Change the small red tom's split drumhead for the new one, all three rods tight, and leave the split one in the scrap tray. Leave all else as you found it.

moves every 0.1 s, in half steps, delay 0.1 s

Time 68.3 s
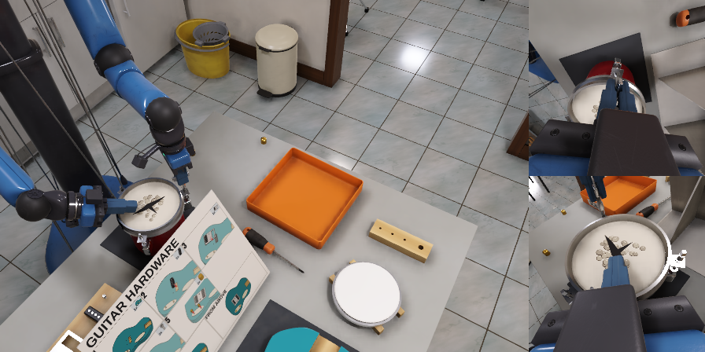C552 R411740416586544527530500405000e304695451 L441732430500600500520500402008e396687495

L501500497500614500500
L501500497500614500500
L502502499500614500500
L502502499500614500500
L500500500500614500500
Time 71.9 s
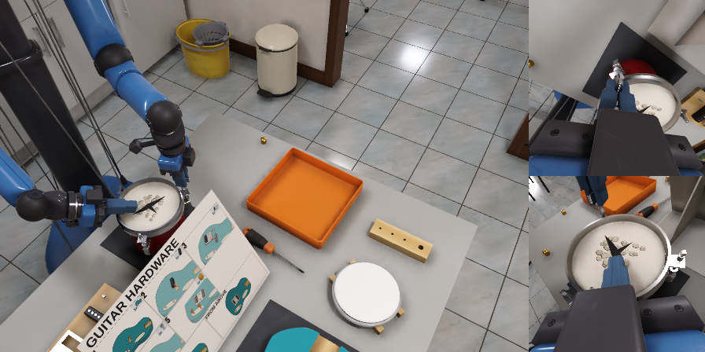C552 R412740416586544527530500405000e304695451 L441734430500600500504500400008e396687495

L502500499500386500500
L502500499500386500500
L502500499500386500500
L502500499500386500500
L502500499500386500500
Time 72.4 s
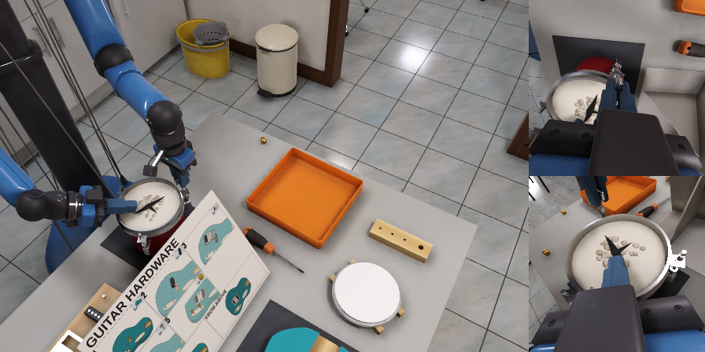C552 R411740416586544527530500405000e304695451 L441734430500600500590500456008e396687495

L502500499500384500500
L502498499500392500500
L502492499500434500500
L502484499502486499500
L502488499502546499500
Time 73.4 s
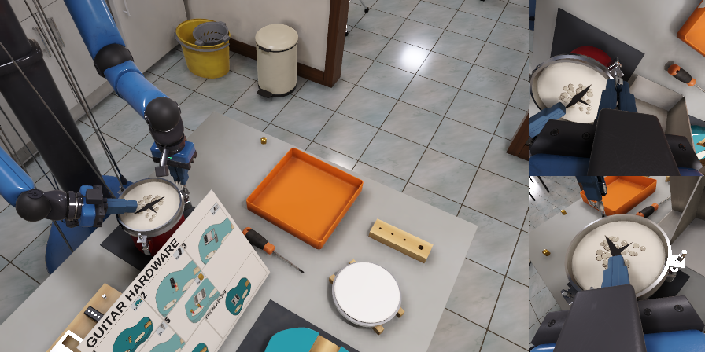C552 R411740416586544527530500405000e304695451 L441732430501600500588500452008e396687495

L500500500501614502500
L502500499501614502500
L501500497500616500500
L501502497500614500500
L502502499500614500500
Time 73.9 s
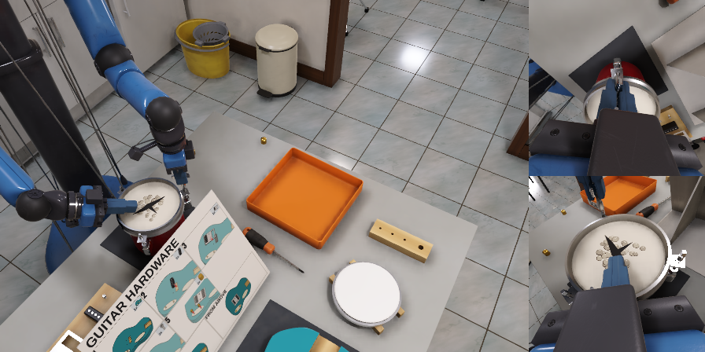C552 R411740416586544527530500405000e304695451 L441732430500600500498500400008e396686495

L502500499500614500500
L500500500500614500500
L500500500500614500500
L502500499500614500500
L501502497500614500500
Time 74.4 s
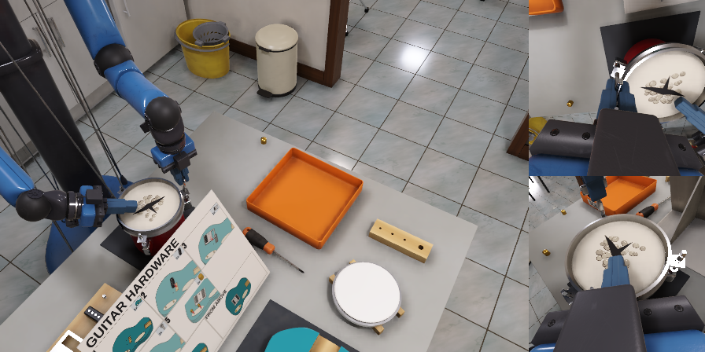C552 R411740416586544527530500405000e304695451 L441732430500600500406500465008e396687495

L501502497500614500500
L502500499500614500500
L502500499500614500500
L502500499500614500500
L502500499500614500500
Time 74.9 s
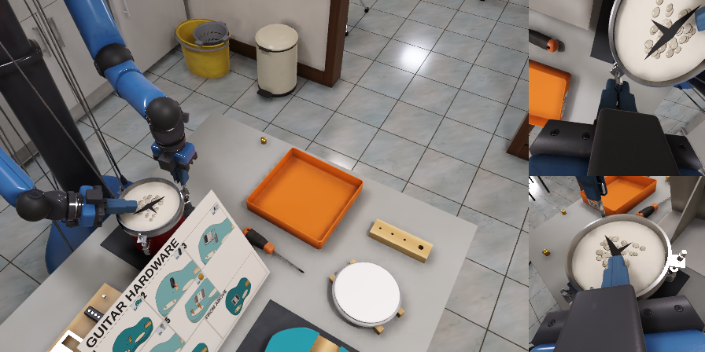C552 R411740416586544527530500405000e304695451 L441732430500600500426500567008e397686495

L502502499500606500500
L500506500500566500500
L499510498500524500500
L501510497
L502510499
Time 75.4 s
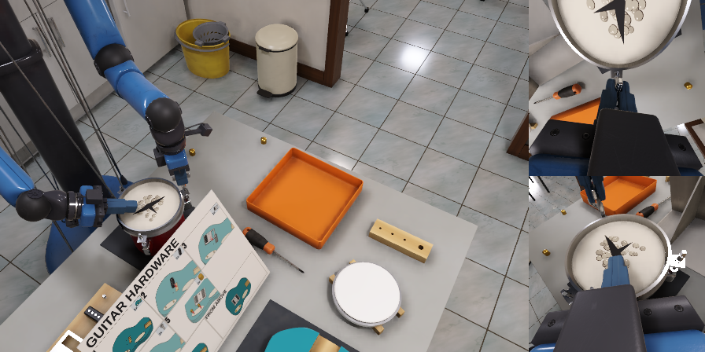C552 R411740416586544527530500405000e304695451 L441733430500600500468500595008e396687495

hold
hold
hold
L502500499500452500500
L502500499500404500500
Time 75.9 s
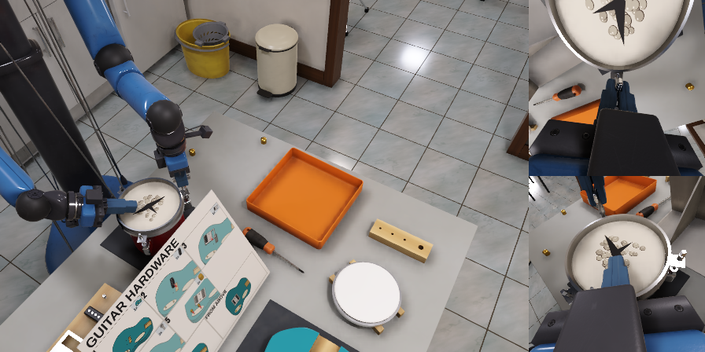C552 R411740416586544527530500405000e304695451 L441734430500600500455500589008e396687495

L502500499502388499500
L502500499502386499500
L502500499500386500500
L502500499500386500500
L502500499500386500500
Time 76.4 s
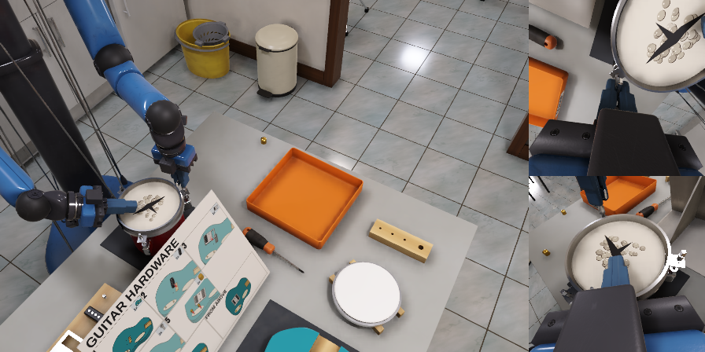C552 R411740416586544527530500405000e304695451 L441734430500600500400500502008e396687495

L502500499500386500500
L502500499500384500500
L502500499501386502500
L502500499501386502500
L500500500500386500500
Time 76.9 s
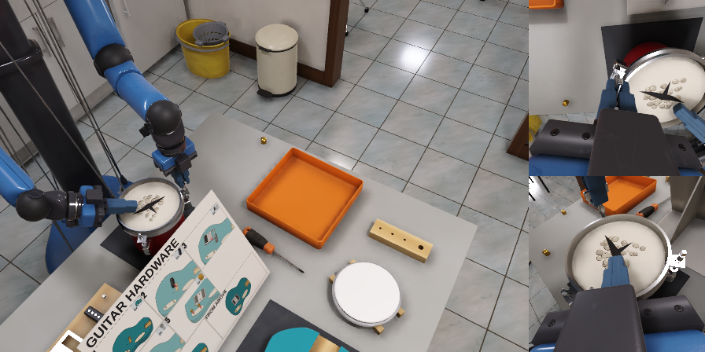C552 R411740416586544527530500405000e304695451 L441734430500600500452500413008e396686495

L500500500500386500500
L500500500500386500500
L500500500500386500500
L502500499500386500500
L502500499500386500500
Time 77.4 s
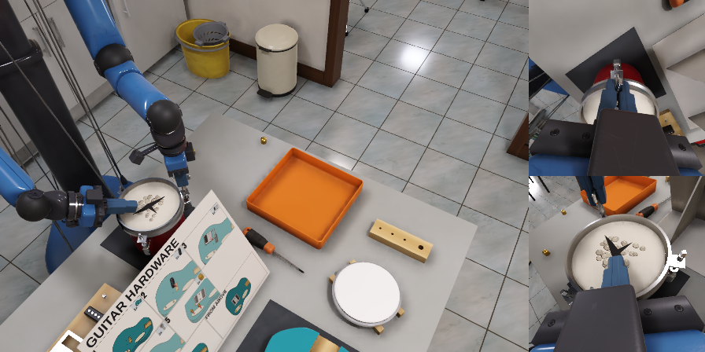C552 R411740416586544527530500405000e304695451 L441734430500600500555500416008e396687495

L502500499500386500500
L502500499500384500500
L502500499500386500500
L502500499500386500500
L502500499500394500500
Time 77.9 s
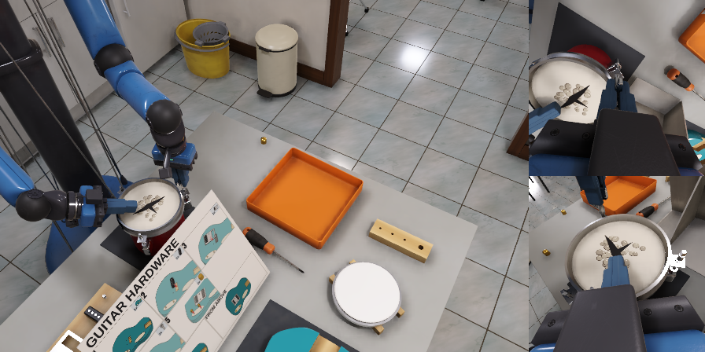C552 R411740416586544527530500405000e304695451 L441734430500600500600500499008e396687495

L502492499500434500500
L502484499500484500500
L502488499502542499500
L502498499502586499500
L501502497500604500500
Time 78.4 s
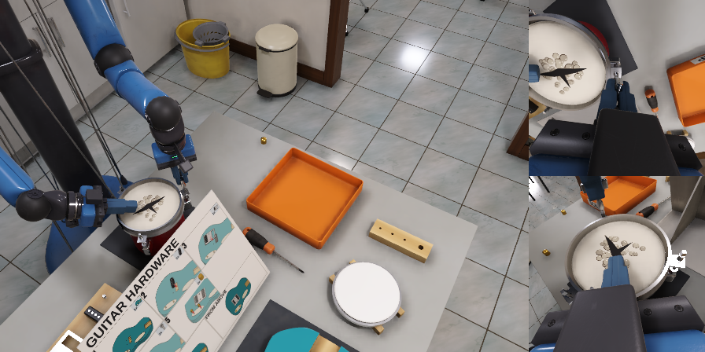C552 R411740416586544527530500405000e304695451 L441732430500600500600499506008e396687495

L501500497500608500500
L500500500501606502500
L500502500501606502500
L502502499500608500500
L502502499500600500500
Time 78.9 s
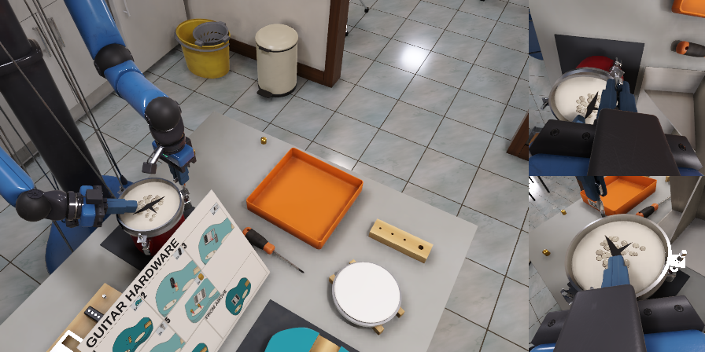C552 R411740416586544527530500405000e304695451 L441732430500600500557500418008e396687495

L502504499500562500500
L501508497500522500500
L501512497
L502510499
L502506499
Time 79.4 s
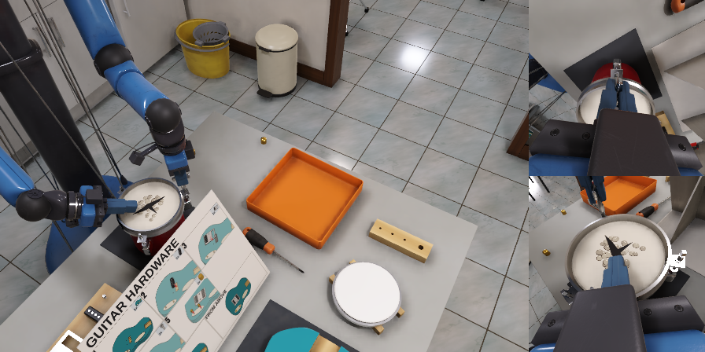C552 R411740416586544527530500405000e304695451 L441733430500600500532500405008e396687495

hold
hold
hold
L500500500500460500500
L500500500500420500500
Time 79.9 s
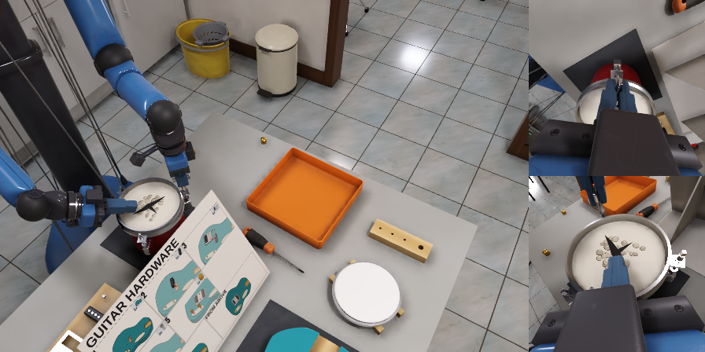C552 R411740416586544527530500405000e304695451 L441734430501600500543500410008e396687495

L502500499501406502500
L502500499501404502500
L502500499500404500500
L502500499499404498500
L502500499500404500500
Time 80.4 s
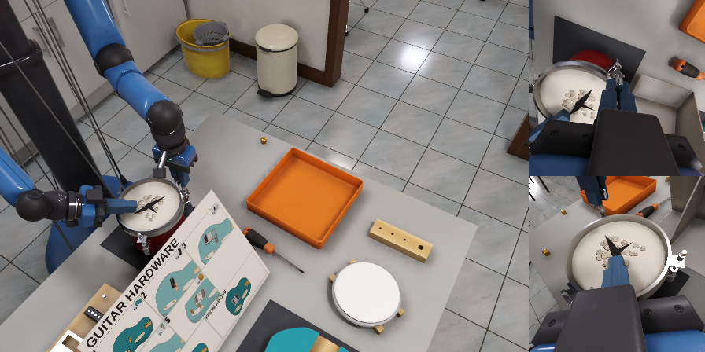C552 R411740416586544527530500405000e304695451 L441734430500600500599500488008e396687495

L499498498500410500500
L501486497500444500500
L499476498500486500500
L495470498500524500500
L486472496500554500500
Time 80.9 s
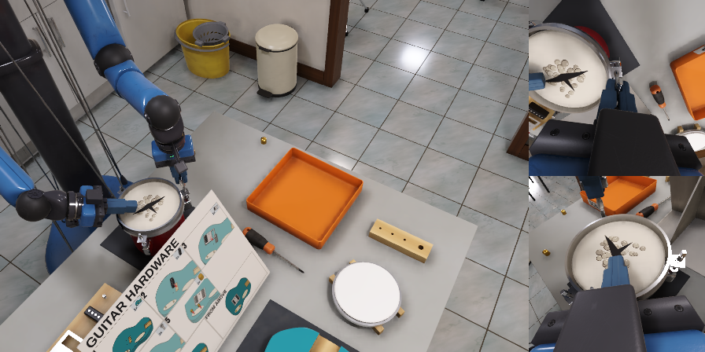C552 R411740416586544527530500405000e304695451 L440728430500600499600500508008e396687495

L478478494500580500500
L473486492502600499500
L473492492502608499500
L471494493500610500500
L471496493500610500500
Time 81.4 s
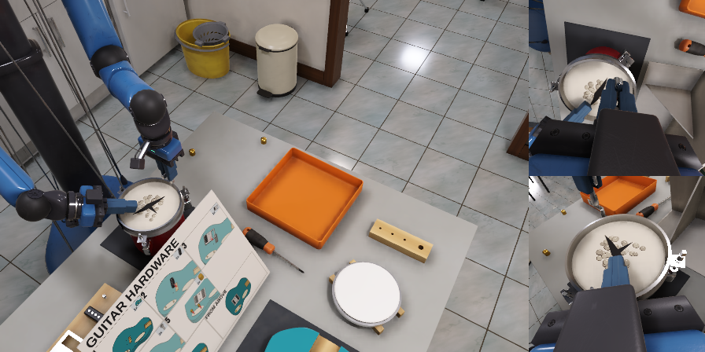C552 R411740416586544527530500405000e304695451 L433725429501600500571499429008e393688495

L472498495500610500500
L472498495500608500500
L472498495500608500500
L472498495499610498500
L472498495499610498500
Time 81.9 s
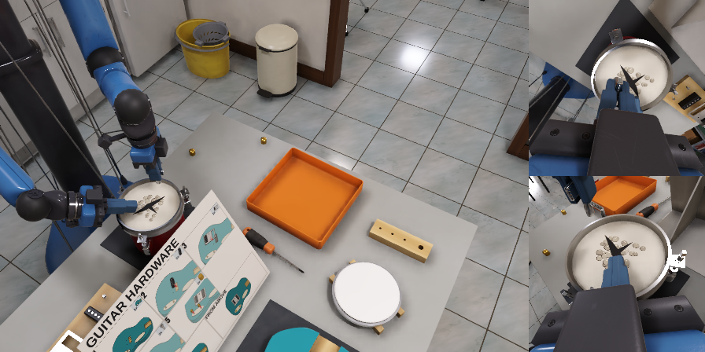C552 R411740416586544527530500405000e304695451 L424724427501600498465499406008e389689496

L473498497501608497500
L475498496501608497500
L475500496501610497500
L473498497499610498500
L471498498498610497500
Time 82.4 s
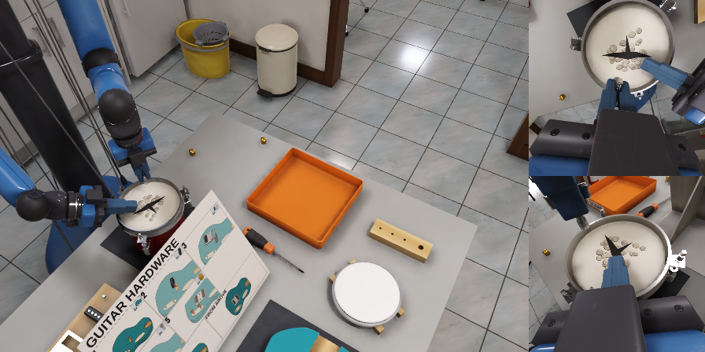C552 R411740416586544527530500405000e304695451 L416723427501600497401501483008e386691497

L474500499500610496500
L474500499502610495500
L474500499500608496500
L472500500500610496500
L472500500502610495500
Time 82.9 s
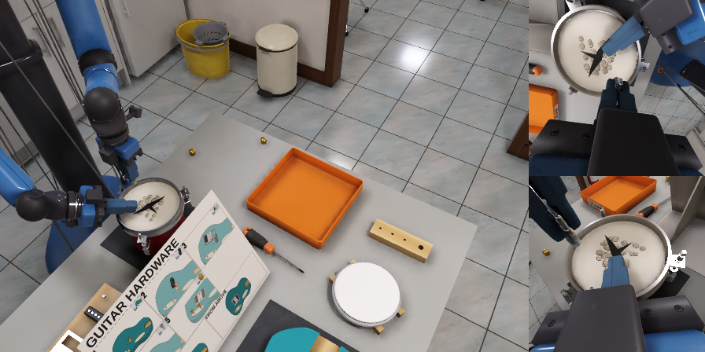C552 R411740416586544527530500405000e304695451 L409723427502600495428505570008e382692500

L473500501502610495500
L472502504502608496500
L473506509502608496500
L472510511503606498500
L475518516506590499500
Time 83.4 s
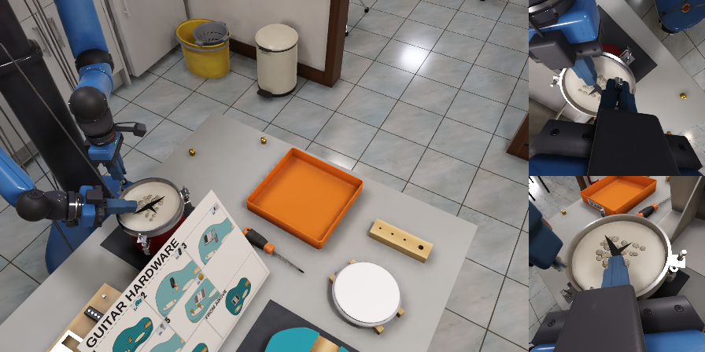C552 R411740416586544527530500405000e304695451 L401724429501600496523504597008e379694503

L481526520507566501500
L489520513505536502500
hold
hold
hold
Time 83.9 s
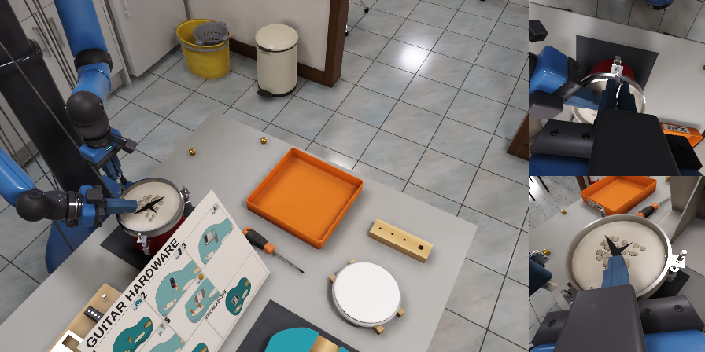C552 R411740416586544527530500405000e304695451 L399728432500600499552500585008e378695505

L502500499
L502502499
L500514500503504501500
L500526500503508501500
L502526499500506500500
L502522499
L500516500
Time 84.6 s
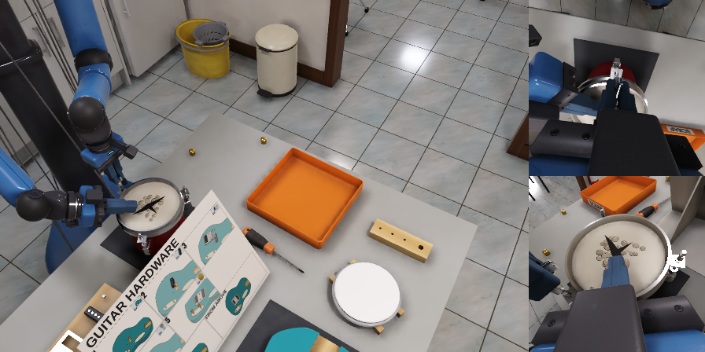C552 R411740416586544527530500405000e304695451 L399733432500600500555500583008e378695506

L500512500500496500500
L502508499500476500500
L502502499500460500500
L502500499502470499500
hold
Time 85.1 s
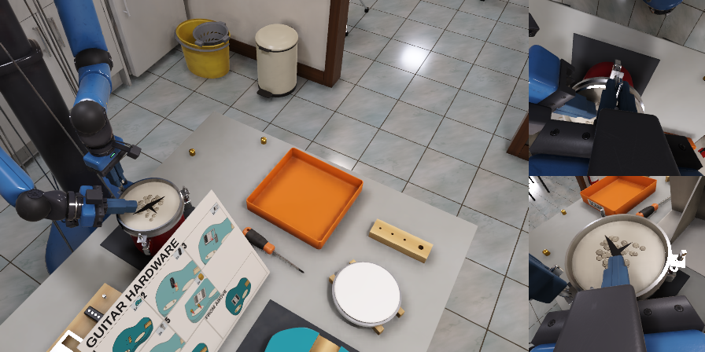C552 R411740416586544527530500405000e304695451 L398735432500600500538500592008e377695506

hold
L502500499500452500500
L502500499500404500500
L502500499500386500500
L502500499502386499500
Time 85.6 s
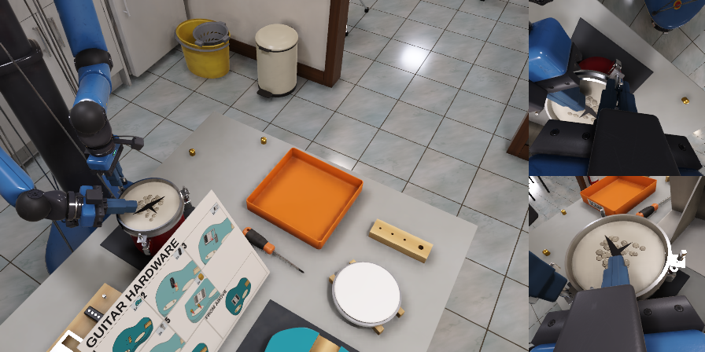C552 R411740416586544527530500405000e304695451 L398735432500600500492500600008e377695506

L502500499502386499500
L503500501500388500500
L503500501500386500500
L503500501502386499500
L503500501502388499500
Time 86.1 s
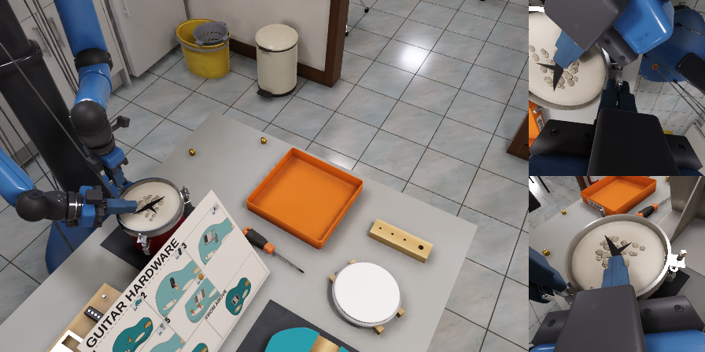C552 R411740416586544527530500405000e304695451 L398734432500600500404500529008e377695506

L501500502500388500500
L501500502500388500500
L501500502503386501500
L500500500503386501500
L500500500502388499500
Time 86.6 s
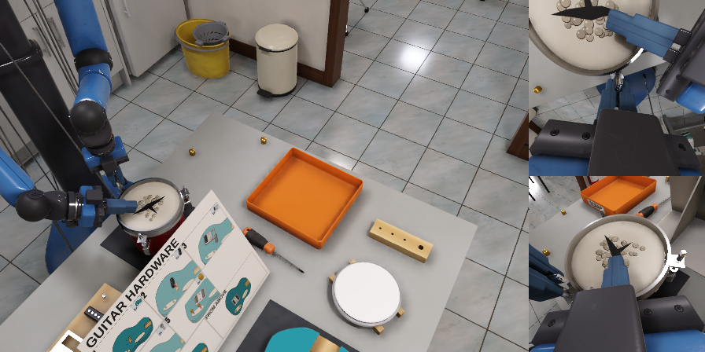C552 R411740416586544527530500405000e304695451 L399734432500600500421500438008e377695506

L501500502500388500500
L501500502500386500500
L500500500501386502500
L500500500501388502500
L500500500500388500500
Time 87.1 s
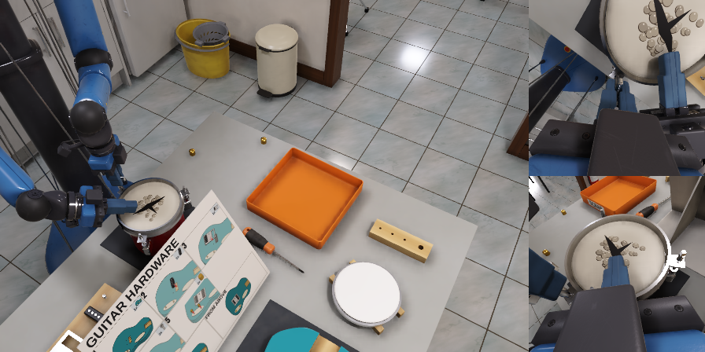C552 R412740416586544527530500405000e304695451 L399734432500600500527500404008e377695506

L500500500502386499500
L500500500502388499500
L500500500500388500500
L500500500500386500500
L502498499500394500500
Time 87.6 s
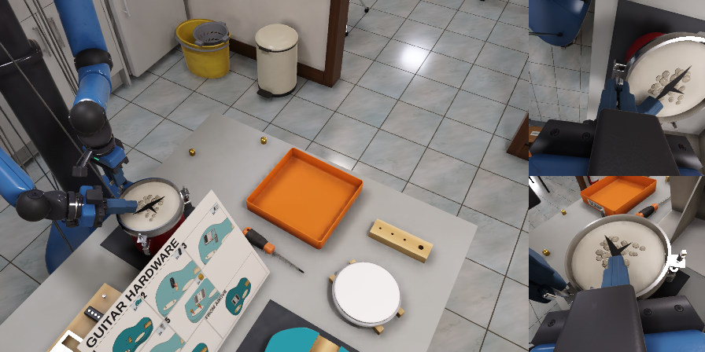C552 R411740416586544527530500405000e304695451 L398734432500600500595500467008e377695506

L502492499500434500500
L502484499500484500500
L502488499500544500500
L502496499501592502500
L502500499501612502500
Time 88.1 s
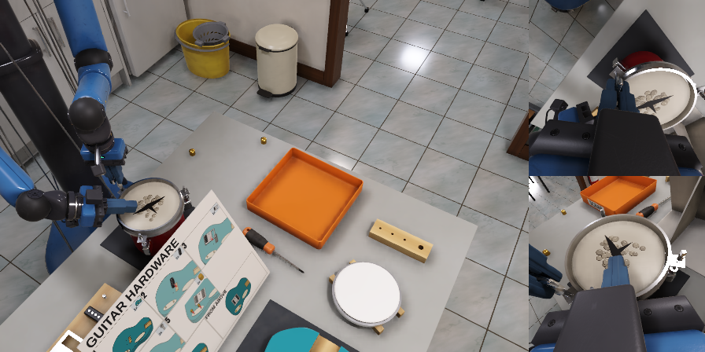C552 R411740416586544527530500405000e304695451 L398732432500600500598500482008e378695505

L502500499500614500500
L501500497500614500500
L499500498500614500500
L500500500501614502500
L502502499501614502500
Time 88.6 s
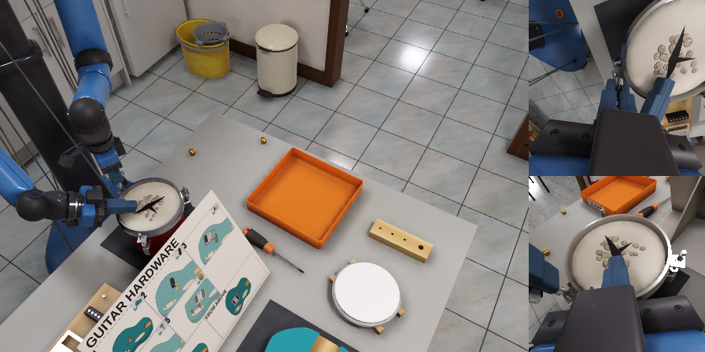C552 R411740416586544527530500405000e304695451 L398732432500600500530500405008e378695505

L503502498498614501500
L502500499498614501500
L500500500500614500500
L502500499500614500500
L502500499500614500500
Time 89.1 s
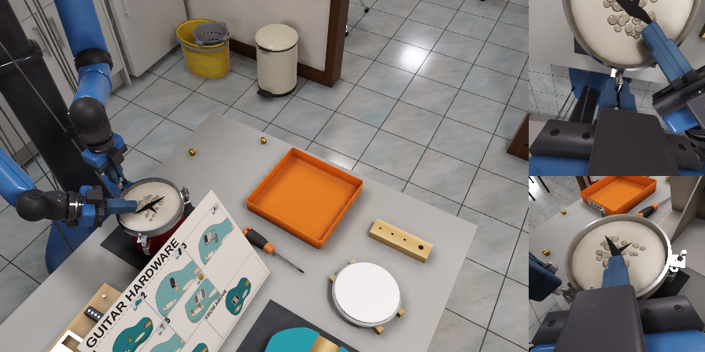C552 R411740416586544527530500405000e304695451 L399732432500600500422500437008e378695506

L501500497500614500500
L501502497500616500500
L502502499500616500500
L502500499500614500500
L502500499500614500500
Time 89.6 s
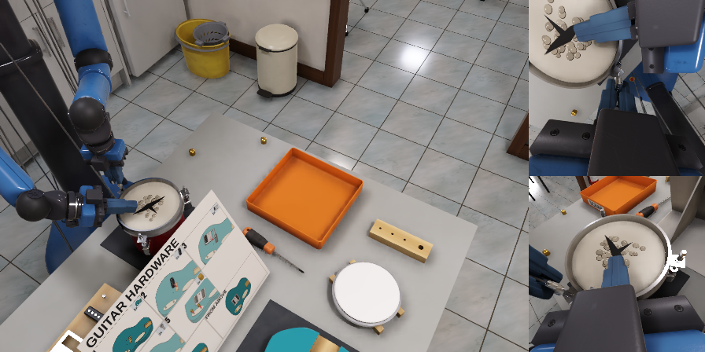C552 R411740416586544527530500405000e304695451 L399732432500600500404500529008e378695506

L500500500500614500500
L500500500500614500500
L501500497500614500500
L501502497500606500500
L502506499500566500500
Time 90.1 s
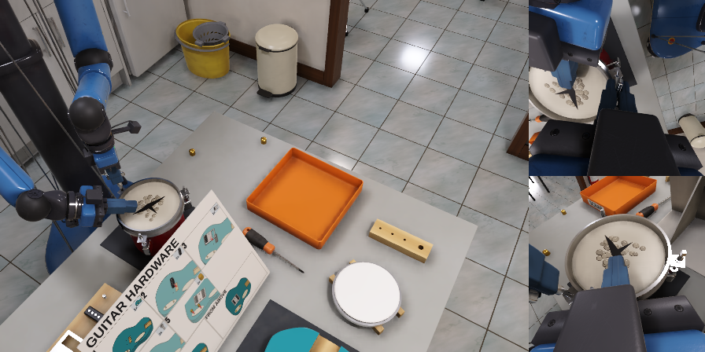C552 R411740416586544527530500405000e304695451 L398732432500600500489500599008e378695506

L502508499500524500500
L502510499
L502510499
hold
hold
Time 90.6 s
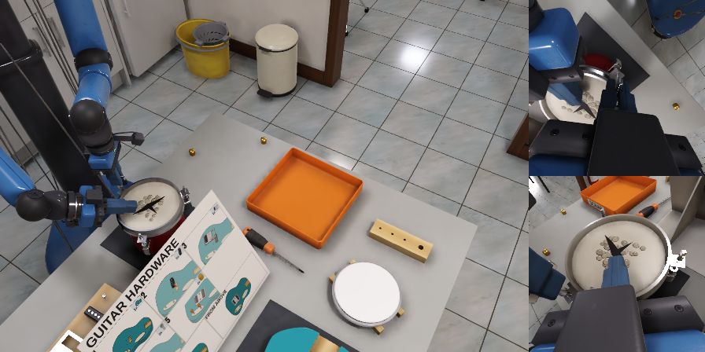C552 R411740416586544527530500405000e304695451 L398734432500600500500500600008e377695506

hold
L502502499502452499500
L502502499502404499500
L502500499500388500500
L503500501500386500500
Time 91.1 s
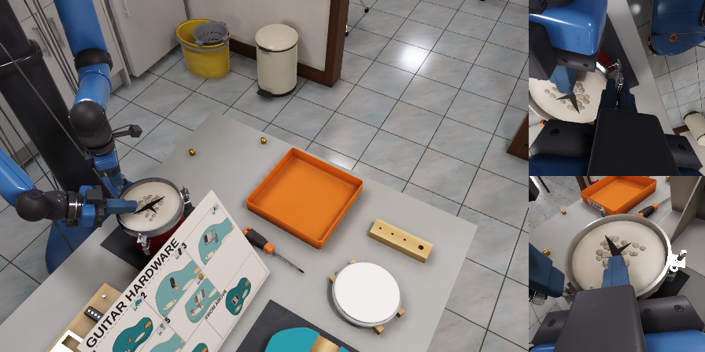C552 R411740416586544527530500405000e304695451 L398734432500600500446500584008e377695506

L503500501500386500500
L503500501502386499500
L502500499503386501500
L503500501501386502500
L501500502500386500500
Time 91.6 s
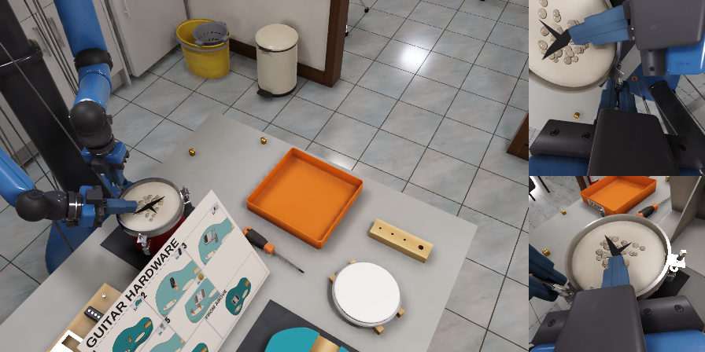C552 R411740416586544527530500405000e304695451 L399734432500600500400500491008e378695506

L501500502502384499500
L500500500502386499500
L500500500502386499500
L501500502501386502500
L501500502501386502500
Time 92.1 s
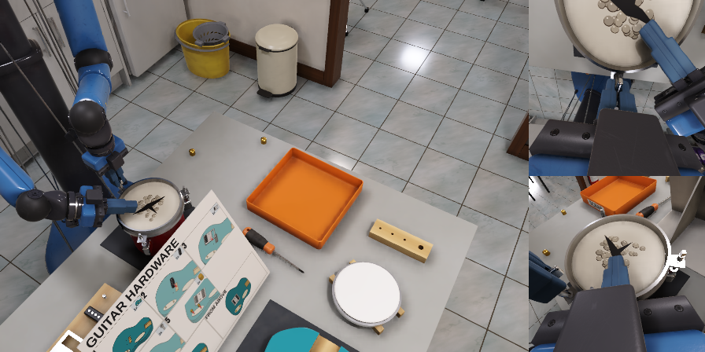C552 R412740416586544527530500405000e304695451 L399734432500600500472500404008e377695506

L500500500500386500500
L500500500502386499500
L500500500500386500500
L500500500500386500500
L500500500500386500500
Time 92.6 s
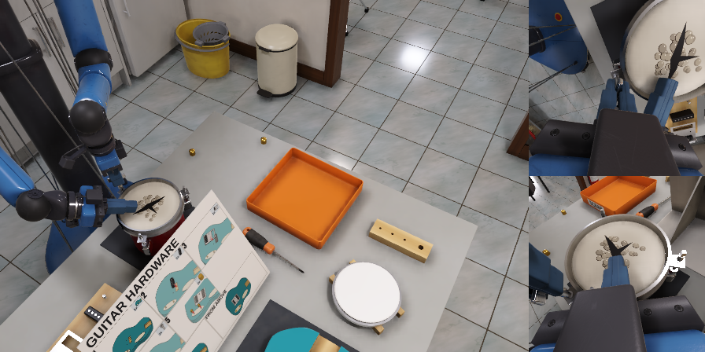C552 R412740416586544527530500405000e304695451 L399734432500600500564500423008e377695506

L500500500501386502500
L502500499501384502500
L502500499500392500500
L500492500502434499500
L502484499502486499500
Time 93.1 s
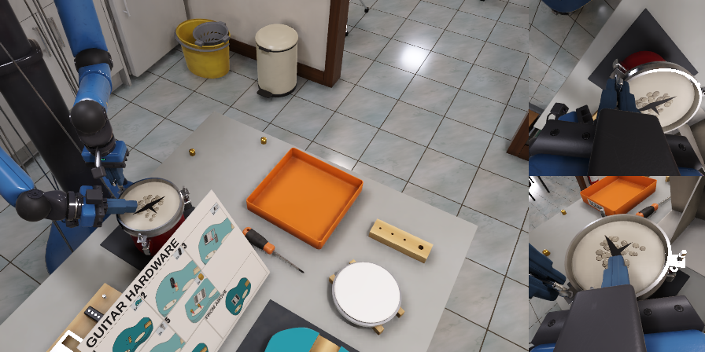C552 R411740416586544527530500405000e304695451 L398733432500600501600500506008e377695506

L502488499500544500500
L502496499498590501500
L500500500500612500500
L502500499500614500500
L502500499501614502500
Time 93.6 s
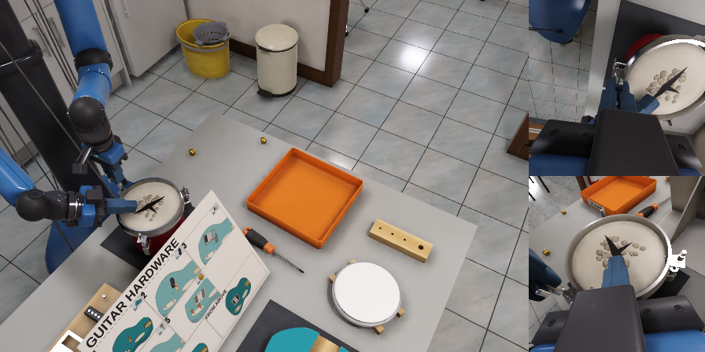C552 R411740416586544527530500405000e304695451 L399732432500600500567500426008e378695506

L501502497501614502500
L501502497500614500500
L502500499500614500500
L502500499500614500500
L502500499501614502500
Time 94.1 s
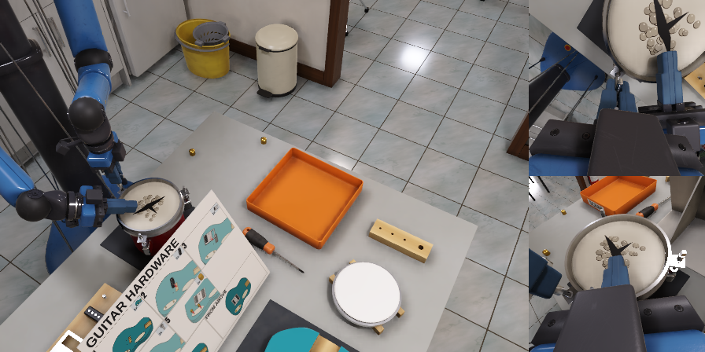C552 R411740416586544527530500405000e304695451 L399732432500600500476500403008e378695505

L502500499501614502500
L502500499500614500500
L501500497500614500500
L499500498500614500500
L500500500501614502500
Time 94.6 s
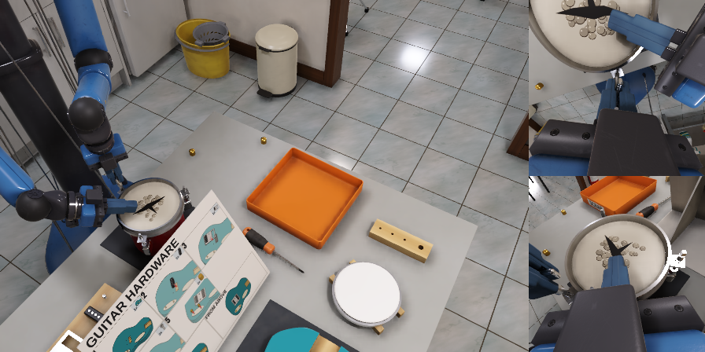C552 R411740416586544527530500405000e304695451 L398732432500600500403500476008e378695505

L502502499501614502500
L502502499498614501500
L502500499498614501500
L502500499500614500500
L502500499500614500500
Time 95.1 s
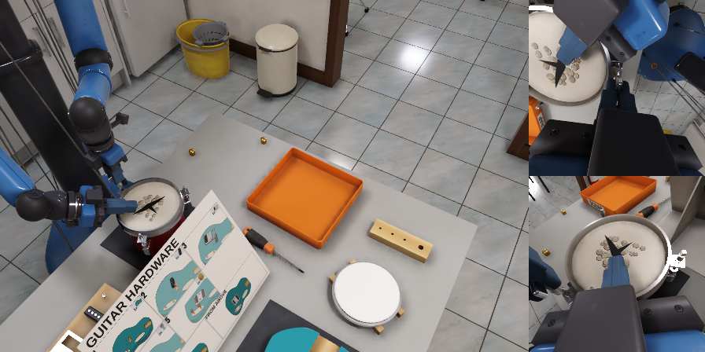C552 R411740416586544527530500405000e304695451 L399732432500600500442500581008e378695505

L501500497500614500500
L501502497500606500500
L502506499500566500500
L500508500500524500500
L500510500
